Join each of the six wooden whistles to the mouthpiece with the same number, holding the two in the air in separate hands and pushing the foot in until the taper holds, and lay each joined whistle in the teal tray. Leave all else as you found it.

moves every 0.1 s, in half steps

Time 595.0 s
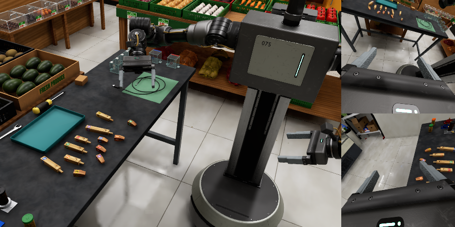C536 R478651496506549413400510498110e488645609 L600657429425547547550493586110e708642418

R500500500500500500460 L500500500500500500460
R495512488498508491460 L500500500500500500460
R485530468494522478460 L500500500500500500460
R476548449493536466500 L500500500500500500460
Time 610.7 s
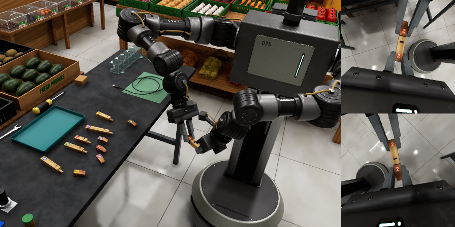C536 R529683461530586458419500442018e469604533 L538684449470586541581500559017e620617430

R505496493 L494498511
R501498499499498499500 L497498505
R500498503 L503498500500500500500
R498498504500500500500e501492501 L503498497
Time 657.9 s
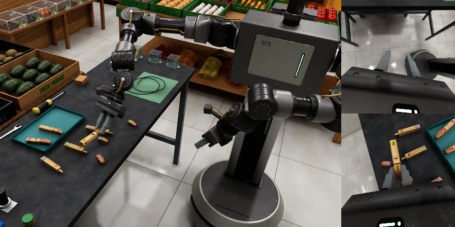C536 R443689473461573444418501558018e466615571 L537674448458582538567500574040e628616423

R353504524501590501500e491484406
R351502525501592501500
R355504527501592501500
R372506525501584501500
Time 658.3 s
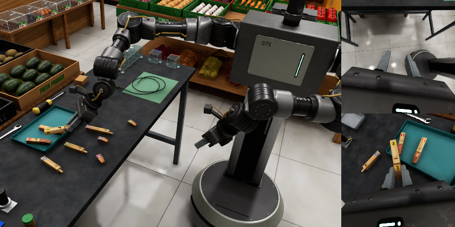C536 R409691479434574483476501597018e465613550 L537674448458582538567500574040e628616423

R403508520501568501500
R421508517501556501500
R434516513501546501500
R457538509500530503500
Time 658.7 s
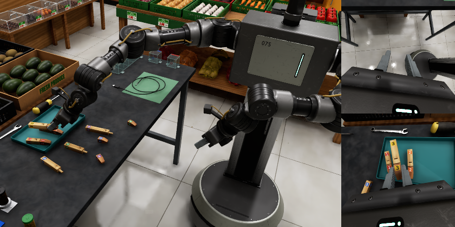C536 R394693483432573507510500600018e470618527 L537674448458582538567500574040e628616423

R477560502500516503500
R492566500
R500556497500502500500
R503530497
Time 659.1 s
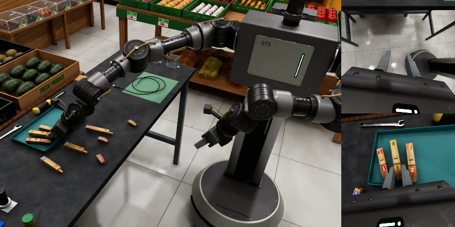C536 R391706483433573512517500598018e475629518 L537674448458582538567500574040e628616423

R503508497
hold
hold
R501500499500500500510
R501500499500500500507
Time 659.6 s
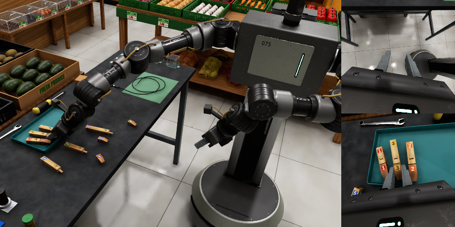C536 R391706483432573512517500598018e475630517 L537674448458582538567500574040e628616423

hold
R500500500
hold
R500482500
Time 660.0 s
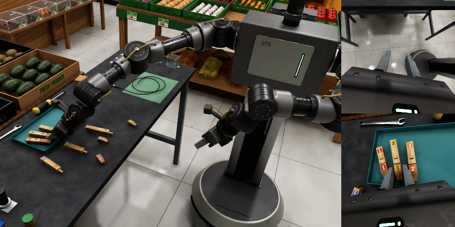C536 R391706483432573512517500598025e475630517 L537674448458582538567500574040e628616423

R501458499
R523440490500504497500
R552438478499508493500
R582458459496512490500
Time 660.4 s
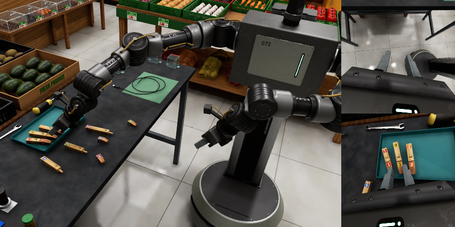C536 R398695480435575513521500598025e473622519 L537674448458582538567500574040e628616423

R602484449496518487500e517478458
R612502446496520487500e528490441
R614508444498520486500
R599508452496518487500
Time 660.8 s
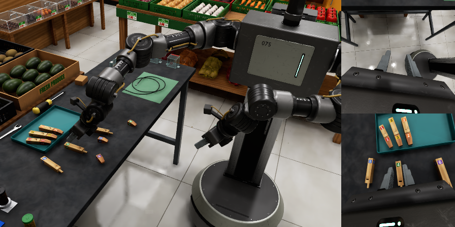C536 R420695469444581519533501594025e477619510 L537674448458582538567500574040e628616423

R580506464498514489500e527492455
R549504480499508493500e519486467
R522500491500504497500e511492479
hold
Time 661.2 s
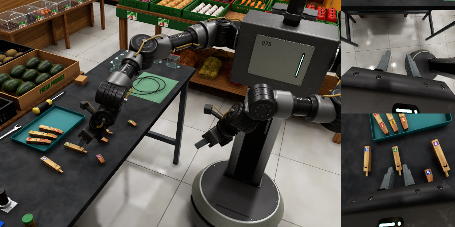C536 R428696465448583521538500593025e481617504 L537674448458582538567500574040e628616423

hold
hold
R493522504500500500503
R483546507e508522491
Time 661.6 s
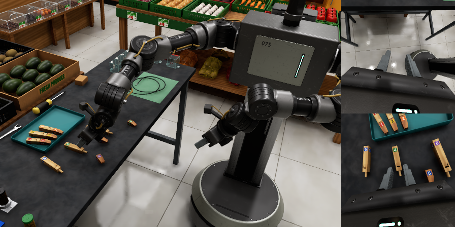C536 R427698466448583521538500592028e481618503 L537674448458582538567500574040e628616423

R477560510
R478556506
R488536505
R496512501
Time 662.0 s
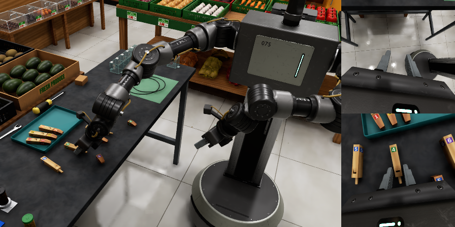C536 R423708467448583522538500592028e484625501 L537674448458582538567500574040e628616423

hold
hold
hold
R500500500500500500472
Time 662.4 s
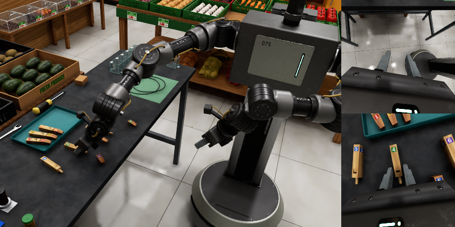C536 R423708467448583521538500592028e484625501 L537674448458582538567500574040e628616423

hold
hold
hold
R500484500 L501500499
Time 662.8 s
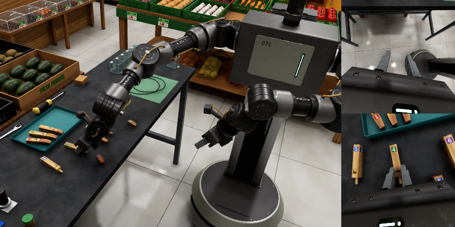C536 R424708467448583521538500592017e484625501 L537674448458582538567500574040e628616423

R500456500 L503500497499502499500
R513438499500490500500 L504500496499504499500
R537440496500472500500 L506500498
R556448493500460500500 L506500498500504500500
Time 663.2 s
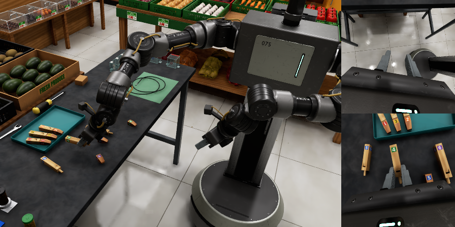C536 R428697466445583515526500597017e479617508 L538675447459583538568500573040e628615423

R573460491500446500500 L506502498499506499500
R592474485500432500500e466462576 L506502495499508499500
R609486484501420499500e473462575 L506504492499508499500
R621492483500410497500e476468572 L510502491497510497500
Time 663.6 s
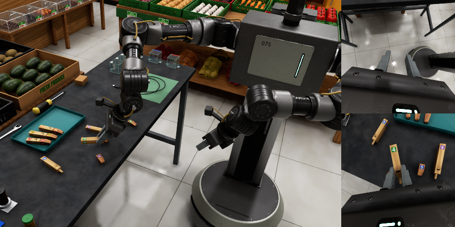C536 R444692464444582492485500599017e472608523 L539675446462583540572500570040e627614424

R634492482500404497500e477488579 L512504489497510497500
R644492484500400497500e478506578 L512508489496512498500
R647490484500400500500 L509514492496514498500
R647490484499400499500 L506516495497512497500
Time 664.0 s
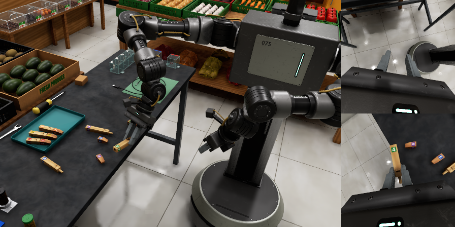C536 R475689461465583456421499562017e467608537 L541677444467585541578500562040e626612425

R648490486499400499500 L503516497497510497500
R648490489499398499500 L501516499499506499500
R648488492499398499500e496506517 L500516503499504499500
R646488493500400497500 L497514505
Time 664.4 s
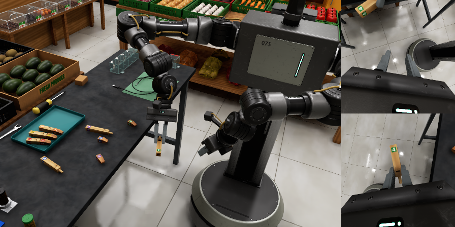C536 R505687459501583444400499497017e466610544 L541680444470586542581500559040e623613427

R645488491501404499500 L497512505
R638488487500412500500 L497510503
R620484479499430499500 L497508503
R588482467500458497500e517484429 L500506503
